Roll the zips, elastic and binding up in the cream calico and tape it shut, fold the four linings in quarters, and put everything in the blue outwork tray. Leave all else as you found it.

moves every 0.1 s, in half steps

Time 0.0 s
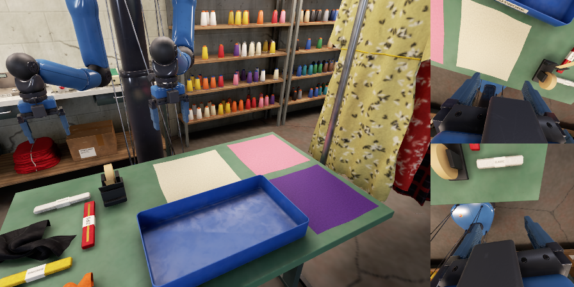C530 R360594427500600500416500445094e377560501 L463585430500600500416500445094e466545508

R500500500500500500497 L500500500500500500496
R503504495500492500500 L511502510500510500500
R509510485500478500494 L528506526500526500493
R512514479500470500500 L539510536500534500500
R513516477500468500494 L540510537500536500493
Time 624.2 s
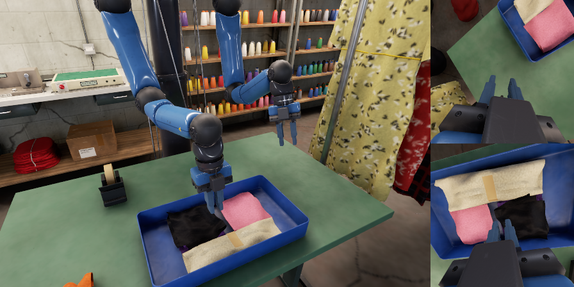C530 R500621368509599493409505458015e447567437 L560599420515593466408526530030e522582505

R491536483504500493495
R491536483504500493500
R491534483504498493500
R490530486504500493500
R490528491504500495500
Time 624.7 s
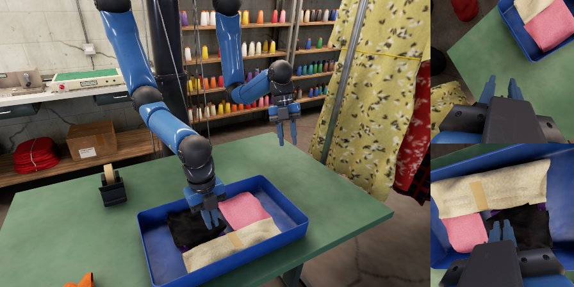C530 R497630364515599498410513458009e445565433 L560599420515593466408526530030e522582505

R490522493
R489516495501500498503
R489514497500500500503
R489512497500500500503
R489506497500500500497
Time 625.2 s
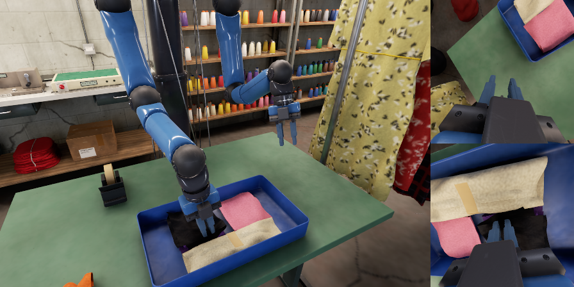C530 R494635362516599498410514458012e444564431 L560599421515593466408526530030e522582505

R489502497500500500496
R487500496
R486500498
R484500499500500500497
R481500500
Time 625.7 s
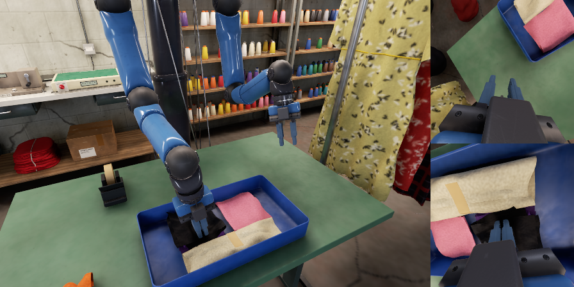C530 R490635361516599498410514458007e442565431 L560599420515593466408526530030e522582505

R481500500
R482500499
R488500498
hold
hold
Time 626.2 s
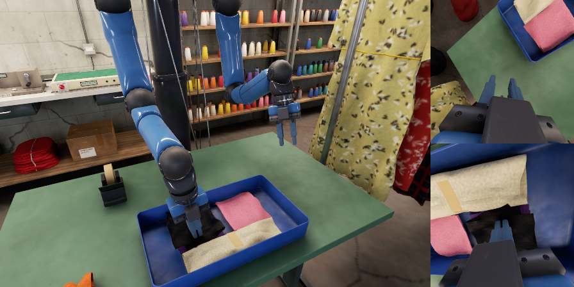C530 R487635361516599498410514458004e440566432 L560599420515593466408526530030e522582505

hold
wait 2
R500490500499500502500
R500480500497500503500
R501476502497500503500
R501476502499500504500
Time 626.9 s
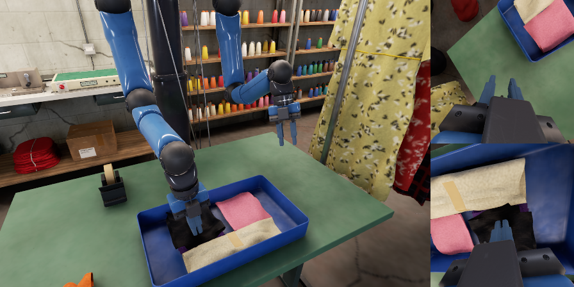C530 R487632361514599497410512458004e440567433 L560599420515593466408526530030e522582505

R506474502498500506500
R510472501498500508500
R516472501495500509500
R525470501495500509500
R531470501497500510500
